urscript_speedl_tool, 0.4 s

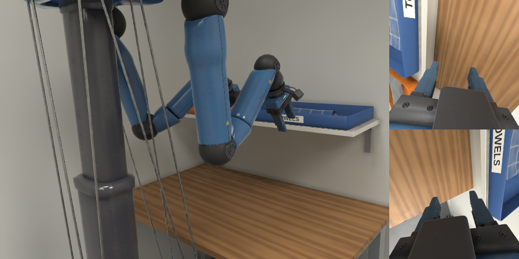R 300 229 1151, 37 85 37, 60 -52 61, 58. L 151 230 1299, 36 86 37, -60 51 -61, 58. Camera 623, -1 20 98, 100 5 0

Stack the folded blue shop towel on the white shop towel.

speedl(in_tool([0.002, -0.038, 0.009, 0.03, 0.00, 0.00]), a=5) # right
rq_move(90) # right
speedl(in_tool([0.000, 0.039, 0.007, -0.03, 0.00, 0.00]), a=5) # left
rq_move(90) # left
